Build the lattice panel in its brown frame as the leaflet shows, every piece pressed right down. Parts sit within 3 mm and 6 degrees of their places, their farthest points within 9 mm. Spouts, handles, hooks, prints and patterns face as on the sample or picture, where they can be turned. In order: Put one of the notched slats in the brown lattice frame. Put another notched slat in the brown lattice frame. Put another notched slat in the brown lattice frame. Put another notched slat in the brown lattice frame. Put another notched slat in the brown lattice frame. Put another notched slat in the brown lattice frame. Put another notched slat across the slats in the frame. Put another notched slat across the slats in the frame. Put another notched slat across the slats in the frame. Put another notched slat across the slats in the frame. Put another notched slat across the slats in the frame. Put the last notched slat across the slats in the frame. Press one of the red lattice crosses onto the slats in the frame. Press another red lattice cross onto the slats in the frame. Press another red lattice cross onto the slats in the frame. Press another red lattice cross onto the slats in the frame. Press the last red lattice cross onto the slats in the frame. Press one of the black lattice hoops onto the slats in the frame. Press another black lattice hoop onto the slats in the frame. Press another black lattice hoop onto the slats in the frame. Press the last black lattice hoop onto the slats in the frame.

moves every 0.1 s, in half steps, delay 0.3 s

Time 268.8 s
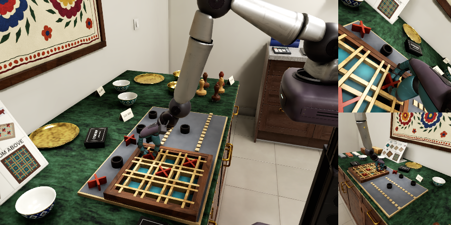C527 R481643452500600500406500533020t516530624i523565625m507566625r490543556l478542551e533507442

R543486488i500502500r500498507l501498506
R538510488r500499504
R521522494l500500503
R508530499r500500502l500500502
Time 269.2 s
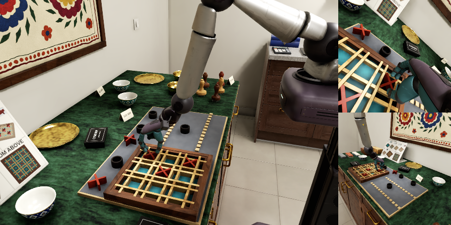C527 R483639451500600500406500533032t516524624i523571625m507572625r490541558l478540553e534503441

R504530500r500500502
R504526500
R506520500i501503502m500501501r500500502l501500501
R508506499r500500502l501500501
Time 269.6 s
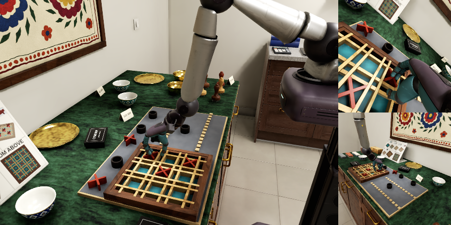C527 R487641450500600500406499533032t516523624i523569624m506570625r490540563l478540558e534504442

R511492500i501505502
R508482499i501506502
R504474500
R503476501i500501500
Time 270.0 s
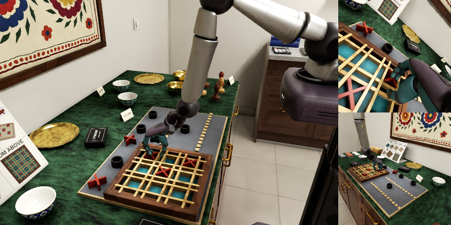C527 R487641450498600501406498533031t516523624i523568625m506570625r490540565l479539559e534505442

Ri500498499
hold
hold
R490486514500496500500t499496500i500504500m500504500
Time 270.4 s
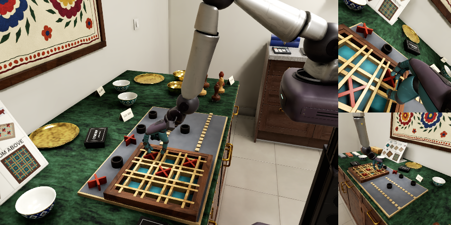C527 R488638450500600500406500533034t516523624i524573626m506571626r490540566l479539559e535501441

R478476527498490501500
R460474547498478501500
R446482563498468501500t500498500
R436490575500460500500
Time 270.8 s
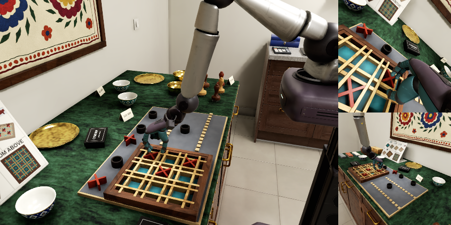C527 R487637450500600500405500532037t515521624i524573625m506573626r490540566l479539559e535500442

R433496578500456500500
R433496578501454502500
R433498578501454502500
R434498580499454503500
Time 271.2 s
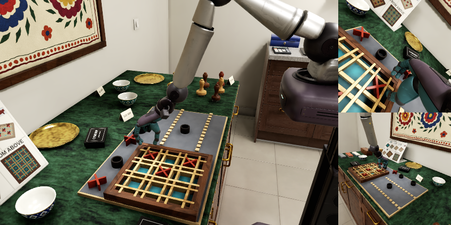C527 R477635460501600500401501514041t515519624i524575625m506575626r490540566l479539559e538500457

R434500580499456503500
R440504575499462503500
R450510566499470503500
R466516547500480500500
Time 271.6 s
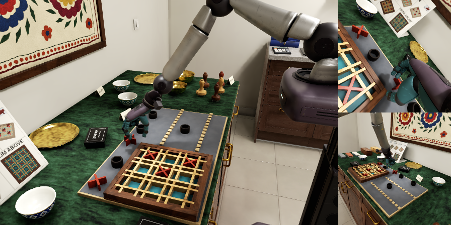C527 R466635472501600500401501486041t515519624i524575625m506575626r490540566l479539559e545511483

R480520527
R492514512
hold
hold
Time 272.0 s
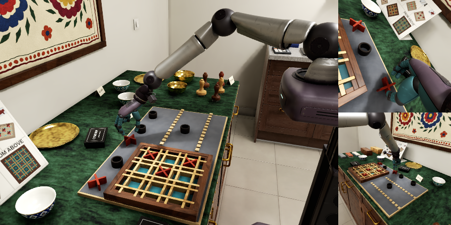C527 R457637483501600500405501470041t515519624i524575625m506575626r490540566l479539559e553530499

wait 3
R501500497
R502500495
hold
hold
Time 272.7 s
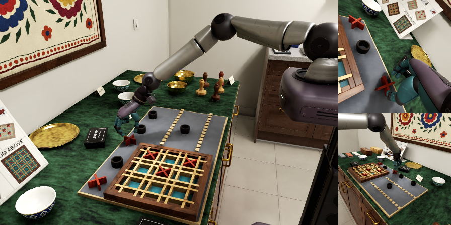C527 R457638484501600500405501469041t515519624i524575625m506575626r490540566l479539559e553534499

hold
hold
R501514502t500505500i500495500m500494500
R499530503499498503500
R499540503i500495500m500494500
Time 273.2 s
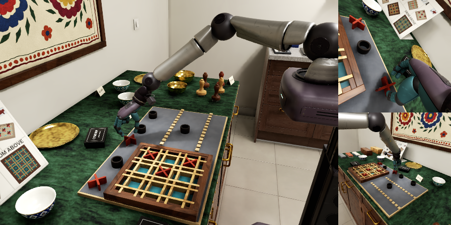C527 R457639483501600500405501469041t515519624i524575625m506575626r490540566l479539559e553534499

R500536500t500504500i500495500m500494500
R502522499t500503500i500495500m500494500
Rt500503500i500495500m500494500
Rt500504500i500495500m500494499
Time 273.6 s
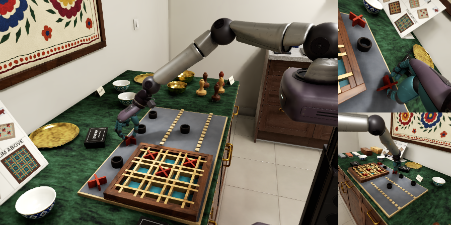C527 R456643484500600500405500468031t515523624i524570625m506569626r490540566l479539559e553538499

Rt500504500i500495500m500494499
Rt499500500i500499500m500499500
R502496499t500507498i499497499m500497499r500500499
R503488501t501515496i499494498m500494497r500500497l500500497
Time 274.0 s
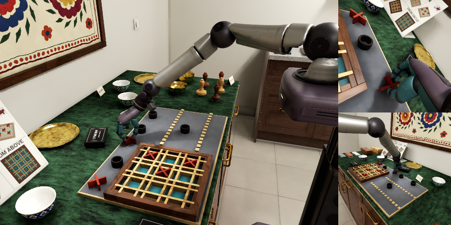C527 R456645484500600500405499468022t515526624i524564626m506562626r490540566l479539559e553541499

R503474501t502521494i499491497m500491496
R503452501m499491496r500500497l501500497
R502436495i499490497m499490496r500500497l501501498
R505430475500504500500l501501498
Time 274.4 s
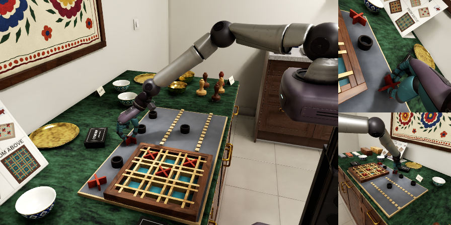C527 R456645484500600500405500468020t515527624i524563625m506561625r490540565l479539559e553541499

R510436447500508500500t502519494r500500497l500500498
R517454408501518497500l500500498
R524474380501528497500i499492497r500501497l500500498
R527490366499536498500
